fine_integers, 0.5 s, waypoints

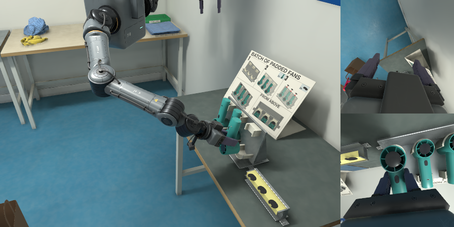R 695 -401 128, 67 55 -50, -64 77 0, 38. L 381 398 407, 13 -13 -98, 99 2 12, 94. Base. Camera 783 -1246 788, -31 77 -55, 93 37 0
69452,-40091,12791,-7217,19936,4164,3809,38086,39802,40686,20767,21124,-4,9400,0,0,0

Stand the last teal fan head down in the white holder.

71105,-38732,12324,-7261,19920,4184,2512,38109,39797,40698,20763,21121,-3,9400,9,2,3
